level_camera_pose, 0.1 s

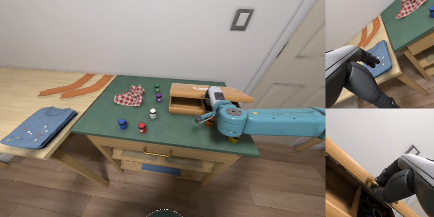R 215 336 405, 9 77 63, 10 -63 77, 0, tips 15 43 123, 22 50 125, 4 49 123. L -495 267 61, 0 100 0, 12 0 -99, 96, tips 15 12 123, 21 -106 124, 4 -106 125. Base. Head -7 45. Camera 467, 0 70 71, 100 0 0
R554584351509577563510437577000t500500500i500500500m500500500 L376567265500600500512500401096t500500500i500500500m500500500 B500500500 E500500

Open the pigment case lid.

R555573358508579561511439578000t503516493i498488495m500498499 E501500
